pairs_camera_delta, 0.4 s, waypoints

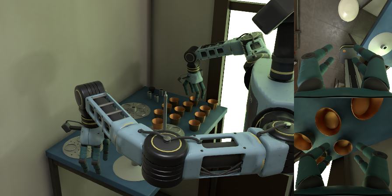R 242 -18 1750, 11 85 51, -51 -39 77, 61, tips 19 -39 131, 19 38 131, -19 38 131, -19 -38 131. L -150 189 1014, 0 90 45, 19 -44 88, 49, tips 19 33 131, 19 -32 131, -19 -32 131, -19 32 131. Base. Camera 825, 0 -89 -45

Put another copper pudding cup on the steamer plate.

R: position x=-1 y=+17 z=+8 grip=-24 thumb thumb_x=+0 thumb_y=+12 thumb_z=+0 index index_x=+0 index_y=-12 index_z=+0 middle middle_x=+0 middle_y=-12 middle_z=+0 ring ring_x=+0 ring_y=+12 ring_z=+0 | L: position x=+0 y=+0 z=+0 rotation rx=+0.0 ry=+0.0 rz=+0.0 thumb thumb_x=+0 thumb_y=-1 thumb_z=+0 index index_x=+0 index_y=+0 index_z=+0 middle middle_x=+0 middle_y=+0 middle_z=+0 ring ring_x=+0 ring_y=+0 ring_z=+0 | base forward=+0 left=+0 turn_left=+0.0
